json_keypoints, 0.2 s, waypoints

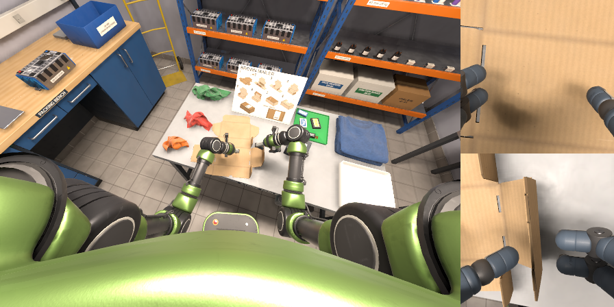R 509 -166 123, 18 8 -98, -1 -100 -9, 29, tips 0 -23 129, 12 23 130, -12 22 130. L 518 51 59, 38 3 -93, -1 -100 -4, 90, tips 0 54 145, 12 -53 147, -12 -52 147. Base. Camera 96 4 872, 45 3 -89, 6 -100 0
{"right": {"points": [488.0, -175.9, 240.5, 509.5, -141.9, 124.8, 508.7, -190.5, 120.6], "thumb": [0.0, -23.4, 129.3], "index": [11.5, 22.6, 130.1], "middle": [-11.5, 22.5, 130.2]}, "left": {"points": [472.7, 46.5, 169.9, 517.2, -4.0, 56.5, 518.4, 105.4, 61.1], "thumb": [0.0, 54.0, 145.3], "index": [11.5, -52.8, 146.9], "middle": [-11.5, -52.5, 147.1]}, "base": [0.0, 0.0, 0.000]}

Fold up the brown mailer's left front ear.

{"right": {"points": [486.5, -171.4, 243.1, 508.8, -135.8, 127.8, 508.1, -187.4, 123.4], "thumb": [0.0, -27.0, 129.4], "index": [11.5, 26.2, 130.2], "middle": [-11.5, 26.0, 130.1]}, "left": {"points": [472.3, 49.3, 175.4, 515.8, -0.8, 61.8, 517.0, 106.7, 65.8], "thumb": [0.0, 50.5, 145.3], "index": [11.5, -50.0, 146.4], "middle": [-11.5, -50.0, 146.6]}}
